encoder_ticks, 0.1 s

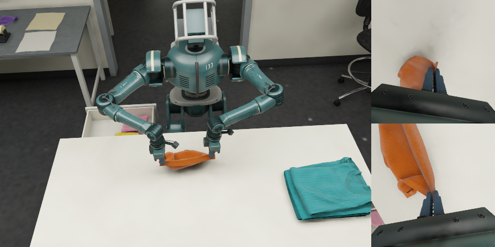R joints 83 47 -88 102 -92 85 -34, 463 -191 908, -1 8 -100, 100 -3 -1, 4. L joints 96 24 -104 99 -85 72 -11, 441 44 910, 1 -9 -100, 100 9 0, 4. Torso joints 379. Base. Camera 1572 -74 2281, -70 0 -71, 4 100 -4
2990,2581,1051,3204,998,3010,1664,4,3143,2324,861,3179,1078,2873,1921,4,379,0,0,2048

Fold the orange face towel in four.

3015,2586,1068,3229,1024,3043,1676,2,3169,2340,878,3201,1101,2901,1914,3,379,0,0,2048
